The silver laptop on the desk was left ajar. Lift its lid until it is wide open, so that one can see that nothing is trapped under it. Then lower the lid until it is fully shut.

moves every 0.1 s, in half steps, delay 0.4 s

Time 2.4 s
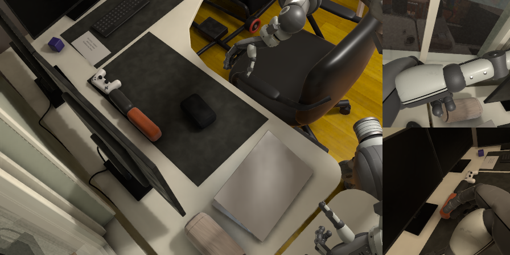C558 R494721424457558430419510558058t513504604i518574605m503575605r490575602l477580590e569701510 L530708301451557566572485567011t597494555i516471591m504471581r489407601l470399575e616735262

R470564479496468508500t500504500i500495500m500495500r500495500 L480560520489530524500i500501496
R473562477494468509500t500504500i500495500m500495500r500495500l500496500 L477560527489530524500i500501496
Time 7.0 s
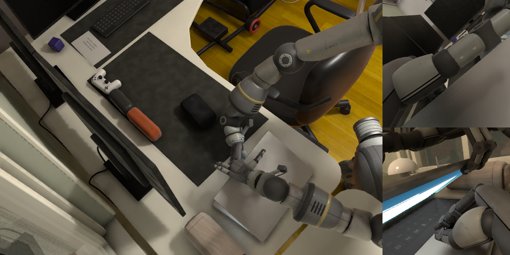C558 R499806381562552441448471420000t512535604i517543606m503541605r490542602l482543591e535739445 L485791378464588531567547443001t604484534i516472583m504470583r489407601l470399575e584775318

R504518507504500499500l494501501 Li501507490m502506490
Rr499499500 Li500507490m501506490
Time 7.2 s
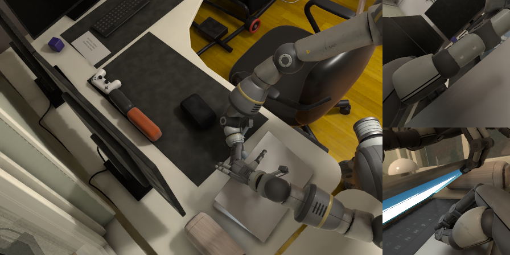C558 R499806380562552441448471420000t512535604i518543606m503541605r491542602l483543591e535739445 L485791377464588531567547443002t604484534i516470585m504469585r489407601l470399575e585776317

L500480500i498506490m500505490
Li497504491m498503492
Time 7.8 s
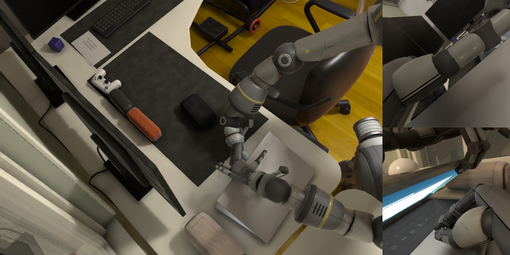C558 R499806380562552441448471420000t512535604i518542606m503541605r490543602l483543591e535739445 L485791377464588531567547443000t604484534i516475581m505474580r489407601l470399575e585776317

R502534511 L527436472503500505500i502501495m502498497
R502534511 L533430466504500507500i501504493m502501495
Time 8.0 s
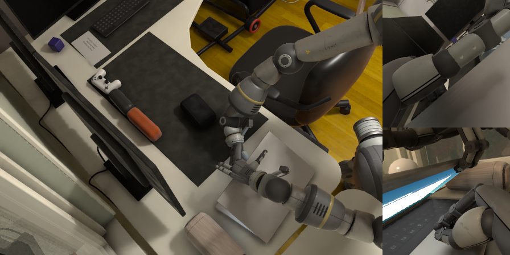C558 R499806380562552441448471420000t512535604i518542606m503541605r490543602l483543591e535739445 L486790377464588531567548443000t604484534i515475581m504473581r489407601l470399575e585776316

R503534512 L540432462506500508500i502507490m502504492
R503534512 L546436458504500507500i501507490m502506490
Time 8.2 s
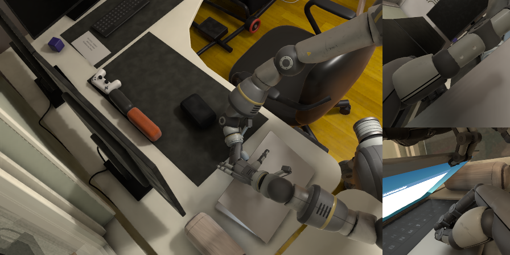C558 R498806381562552441448470420000t512535604i518542606m503541605r491543601l483543591e536740444 L488787375464588531567548444001t604484534i515472583m503470583r489407601l470399575e586776315

L550442453504500507500m501506490
Rt501504499 L554450450506500506500i499507490m499506490
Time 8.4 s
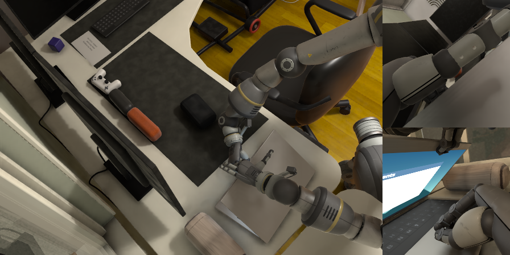C558 R498806381561552441449470420000t512535604i518542606m503541605r491544602l483543591e536742442 L491782372462587533566550444003t604484534i517470585m505467585r489407601l470399575e589776313

L555460449506500506500i498507490m499506490
L556466446503500505500m498506490
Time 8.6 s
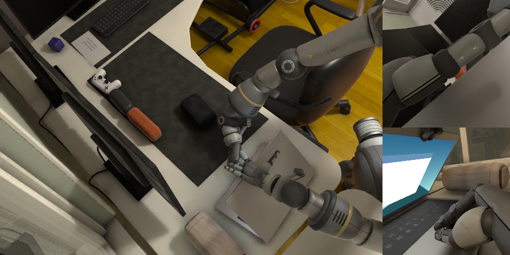C558 R497806381561552441449469420000t512535604i518542606m503541605r491545602l484544591e537742441 L495777369459585534565553445003t604484534i517470585m505468584r489407601l470399575e592775309

L558472443503500505500i497507490m498506490
L560480442504500507500m498506490e576472445
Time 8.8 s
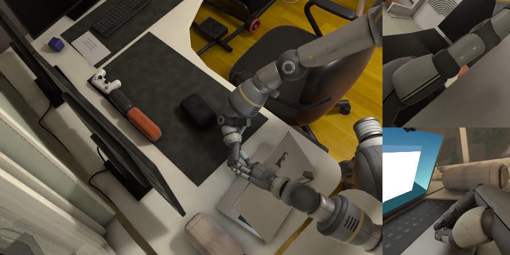C558 R497806381562552441449469420000t512535604i518542606m503541605r491547603l484544591e537743441 L501772364458583536564555446002t604484534i517470584m505469583r489407601l470399575e597774304

L560488442504500507500m500506489
L558498443503500505500i499507490m502506490
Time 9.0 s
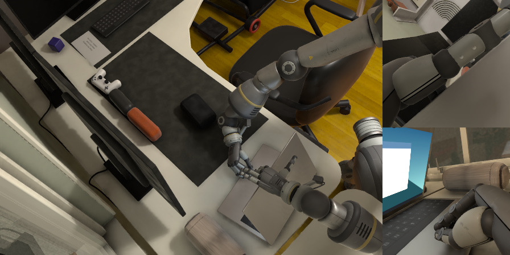C558 R498806381562552441449469420000t512535604i518542606m503541605r491551605l485545591e537743441 L506769360456582537563557447002t604484534i517471584m504469582r489407601l470399575e602773299

L554504448503500505500i501507490
L546510453502500503500i501507490m503506492
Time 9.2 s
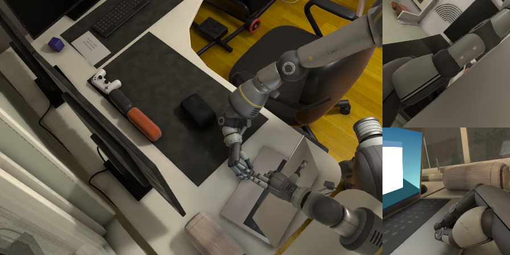C558 R498807381562551441449469420000t512535604i518542606m503541605r492555606l486545591e537744440 L512767355455581538562559448001t604484534i516471584m504470582r489407601l470399575e609771293

L532516465503500501500i502507491m503506494
R504518502 L519508478504500502500i502504495m502503501
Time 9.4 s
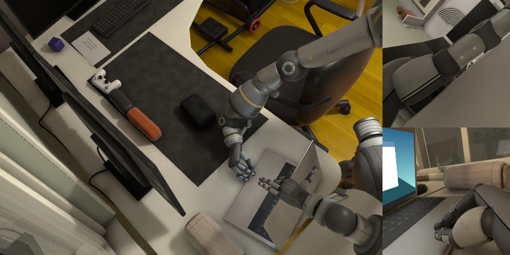C558 R498807381562551441449469420000t512535604i518542606m503541605r493560607l480544592e537744441 L518766350453579540560562449001t604484534i516471583m504470580r489407601l470399575e617768288

Rt500503499 Li501501502m499499506
Li499497506m497494510
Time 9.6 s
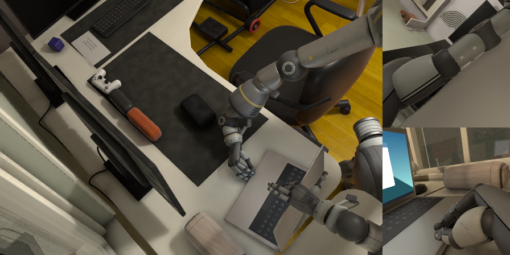C558 R498808382561552441449469420000t512535604i518542606m503541605r490551605l481545592e537744441 L524766345452578541559563450000t604484534i516473580m505471578r489407601l470399575e624763283

L499504498i498494509m497493510
Rt501504499 Li499492509m498494505
